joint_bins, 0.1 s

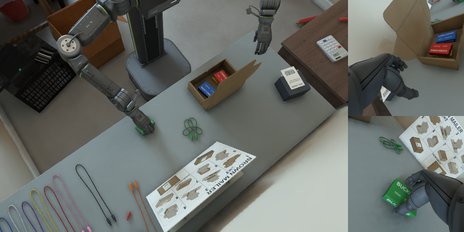R joints 90 76 -109 97 80 -31 12, 541 -390 804, 5 1 -100, 97 26 5, 74, tips 13 -2 105, 18 84 106, 3 84 105, -11 83 102, -23 83 89. L joints 106 64 -102 104 93 -50 6, 552 241 952, 4 -3 -100, -82 56 -5, 62, tips 13 -2 104, 18 -76 105, 3 -77 105, -11 -77 102, -22 -75 92. Torso joints 621. Base. Camera 908 -492 1939, -27 20 -94, 56 83 1

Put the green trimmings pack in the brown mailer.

128 128 128 128 128 128 128 219 129 133 129 128 126 129 127 126 128 128 128 128 128 128 128 128 128 128 128 128 128 128 196 128 128 128 128 128 128 128 128 128 128 128 128 128 128 128 128 128 128 128
